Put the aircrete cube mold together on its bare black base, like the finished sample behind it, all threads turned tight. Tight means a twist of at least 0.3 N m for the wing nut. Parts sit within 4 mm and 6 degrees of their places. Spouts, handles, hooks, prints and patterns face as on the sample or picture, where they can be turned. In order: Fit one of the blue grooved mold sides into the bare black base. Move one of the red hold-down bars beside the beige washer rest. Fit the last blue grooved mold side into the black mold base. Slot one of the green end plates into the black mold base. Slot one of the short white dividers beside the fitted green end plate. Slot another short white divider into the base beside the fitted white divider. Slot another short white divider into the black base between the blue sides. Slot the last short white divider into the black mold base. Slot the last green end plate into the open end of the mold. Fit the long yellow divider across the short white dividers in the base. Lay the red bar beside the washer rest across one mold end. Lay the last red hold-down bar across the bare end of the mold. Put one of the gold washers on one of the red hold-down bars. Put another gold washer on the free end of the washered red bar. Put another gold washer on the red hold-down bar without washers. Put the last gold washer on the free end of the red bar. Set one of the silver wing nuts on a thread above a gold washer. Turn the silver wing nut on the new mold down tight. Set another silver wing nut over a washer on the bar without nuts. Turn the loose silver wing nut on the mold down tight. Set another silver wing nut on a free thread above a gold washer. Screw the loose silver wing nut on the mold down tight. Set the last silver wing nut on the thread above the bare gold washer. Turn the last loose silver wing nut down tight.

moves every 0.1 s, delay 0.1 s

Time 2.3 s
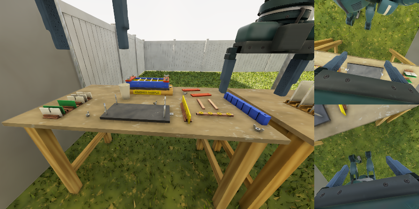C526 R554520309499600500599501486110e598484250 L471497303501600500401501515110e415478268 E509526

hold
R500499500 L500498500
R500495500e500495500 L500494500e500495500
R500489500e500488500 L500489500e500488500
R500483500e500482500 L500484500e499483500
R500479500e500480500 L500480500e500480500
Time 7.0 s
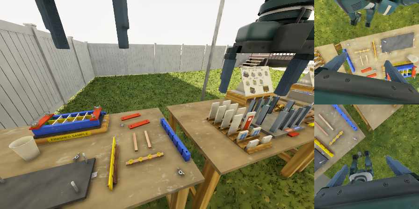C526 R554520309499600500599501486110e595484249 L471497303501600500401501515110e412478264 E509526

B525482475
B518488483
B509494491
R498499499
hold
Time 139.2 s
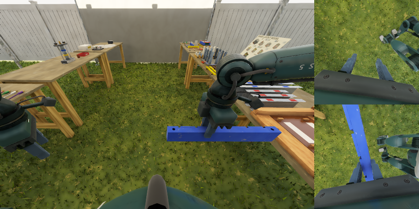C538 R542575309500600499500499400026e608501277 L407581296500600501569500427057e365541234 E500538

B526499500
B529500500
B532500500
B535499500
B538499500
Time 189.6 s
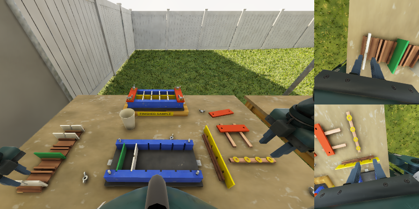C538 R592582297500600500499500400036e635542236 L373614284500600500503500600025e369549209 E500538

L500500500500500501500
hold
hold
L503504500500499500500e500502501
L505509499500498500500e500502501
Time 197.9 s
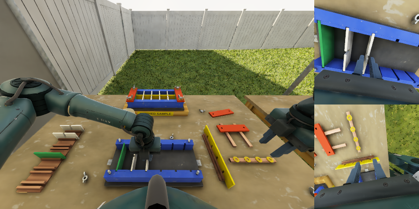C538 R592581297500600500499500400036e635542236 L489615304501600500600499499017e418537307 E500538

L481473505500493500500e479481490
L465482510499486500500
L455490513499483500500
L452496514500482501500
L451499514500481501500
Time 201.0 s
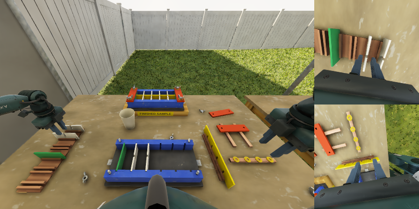C538 R592581297500600500499500400036e635542236 L372614338500600500504500600025e372538266 E500538

L505511501500497500500
L503514501
L501514500
L500512500
L500506500
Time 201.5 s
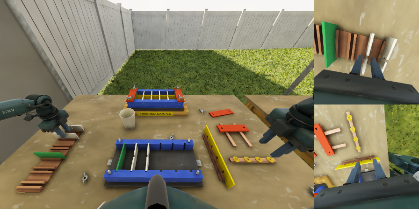C538 R592581297500600500499500400036e635542236 L374620338500600500500500600025e373540268 E500538

hold
hold
L500500500
hold
L500500500500499500475
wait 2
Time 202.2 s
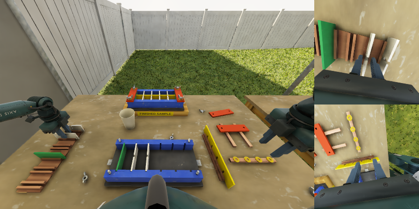C538 R592581297500600500499500400036e635542236 L375622338500600500500500600020e373540268 E500538

hold
hold
hold
L500497500
L500490500
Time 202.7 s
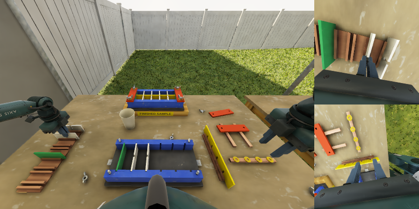C538 R592581297500600500499500400036e635542236 L375622338500600500499500600005e373540268 E500538

L505481499500502500500
L513474497500505500500
L525473494500509500500
L540478489500514500500
L550483486500517500500
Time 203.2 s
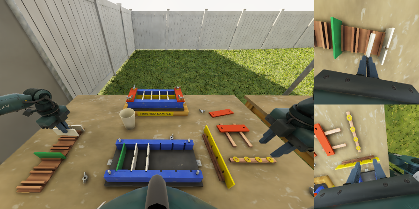C538 R592581297500600500499500400036e635542236 L382610337500600500509500600005e372538265 E500538

L552484485500518499500e500493499
L552484486500518499500e502491503
L553486486499518500500e504491508
L553486486499519500500
L553486486500519499500
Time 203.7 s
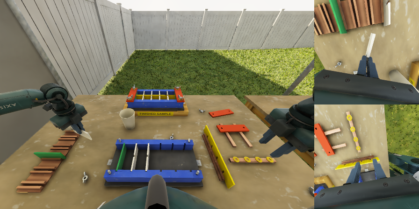C538 R592581297500600500499500400036e635542236 L411602329499600500542500591005e372534265 E500538

L553487486500518499500
L553488486500518500500
L554491486499519500500e518489527
L554494486499519500500e521490529
L554497485500519499500e527490531
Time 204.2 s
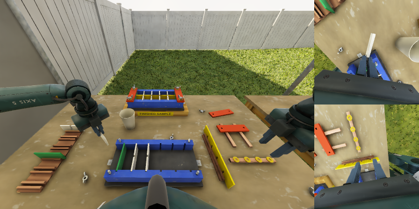C538 R592582297500600500499500400036e635542236 L440596322500600500571500571005e379530276 E500538

L554500485500519499500
L554502486500519499500
L554503486500519500500
L555502486500519500500
L554501485500519500500
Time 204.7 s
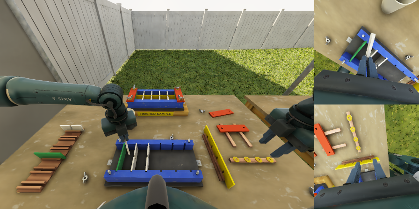C538 R592581297500600500499500400036e635542236 L469596314499600500591500541005e396526294 E500538

L554501486500519499500e548497525
L554501486500519499500
L551503487500517500500
L546508488500516500500
L533512492500512499500
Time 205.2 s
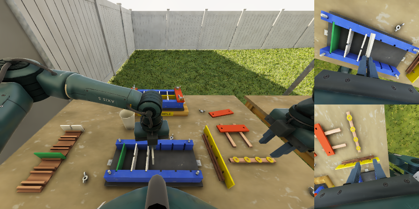C538 R592582297500600500499500400036e635542236 L498598306499600500600501508005e422526307 E500538

L516515496
L504512499500501499500
hold
L500501500
hold
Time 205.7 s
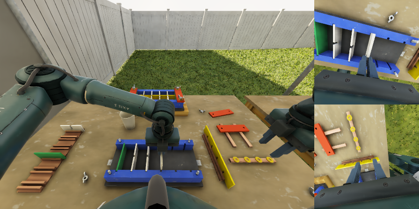C538 R592582297500600500499500400036e635542236 L504603305500600500600500500005e432530310 E500538

hold
L499503499
L499505499
L500506499
L500505500
L500505500
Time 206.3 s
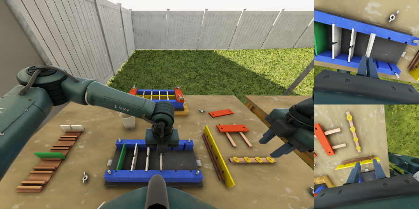C538 R592582297500600500499500400036e635542236 L504605304500600500600500500005e432531310 E500538

L500504500
L500504500
L500503500
hold
hold
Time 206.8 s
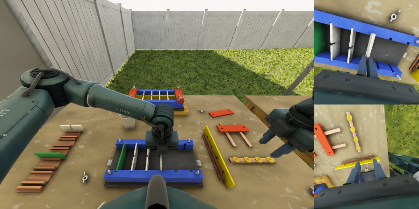C538 R592582297500600500499500400036e635542236 L504607304500600500600500500005e432532310 E500538

hold
L500505500
L500512500
L500518500
L500520500
L501519500
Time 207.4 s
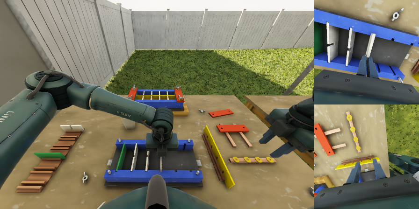C538 R592582297500600500499500400036e635542236 L504612305500600500600500500005e432535310 E500538

L500516500
L500511500
L500507500
hold
hold
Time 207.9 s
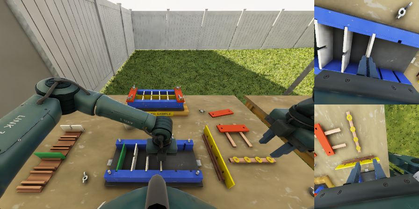C538 R592582297500600500499500400036e635542236 L504619305500600500600500500005e434539311 E500538

L500501500500501500512
hold
hold
hold
L500499500
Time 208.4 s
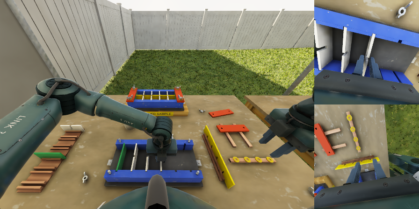C538 R592582297500600500499500400036e635542236 L504620305500600500600500499017e434539311 E500538

L500494500e499492500
L500486500
L500476500
L496470501500498500508
L481474507500493500500
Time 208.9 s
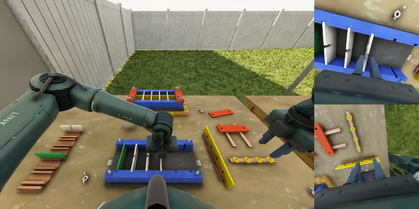C538 R592582297500600500499500400036e635542236 L504613305500600500600500500017e433536310 E500538

L464483513500487500500
L453491517500484500500
L450498518499483500500
L449500519499483501500
L449500519500482501500
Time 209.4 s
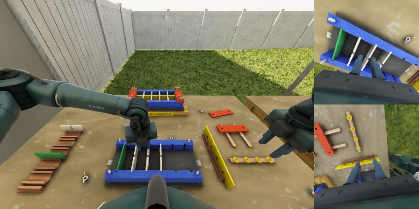C538 R592582297500600500499500400036e635542236 L483606312501600500597499525025e413531305 E500538

L449500519500482501500
L449500518500483500500e464498474
L450500518500483500500
L450500519500482500500
L449501519500482501500
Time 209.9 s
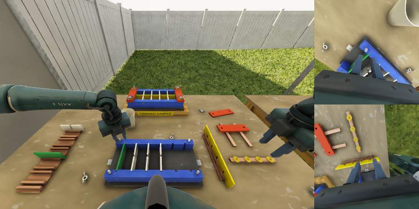C538 R592581297500600500499500400036e635542236 L455605322501600500583499555025e392530291 E500538

L449502519500482501500
L450503519500483501500
L450504519500483500500
L450506519500483500500e488502484
L449506519501482501500
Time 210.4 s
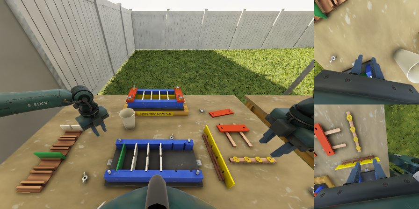C538 R592581297500600500499500400036e635542236 L428607332501600500561500580025e380533279 E500538

L449506519501482501500
L450507518500483500500
L450507519500483500500
L450506519500483501500
L450506519500482501500
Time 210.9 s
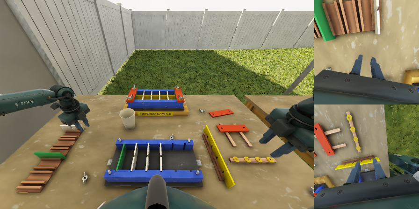C538 R592581297500600500499500400036e635542236 L400610342500600500532500595025e376536273 E500538

L451506519501483501500
L453506518501484500500
L459505516500486500500e509504512
L471503511500490501500e508502511
L482502507501494501500e505501508
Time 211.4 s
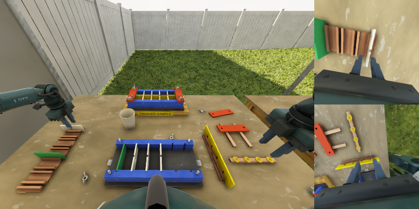C538 R592581297500600500499500400036e635542236 L376614351501600500503500600025e379539278 E500538

L491501503500497501500e503501504
hold
L500500501500500500500
hold
hold
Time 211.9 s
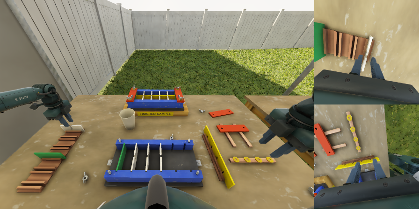C538 R592582297500600500499500400036e635542236 L372614352500600500499500600025e381540280 E500538

L504504500
L508508500
L507513500500501500500
L503514500
L501514500
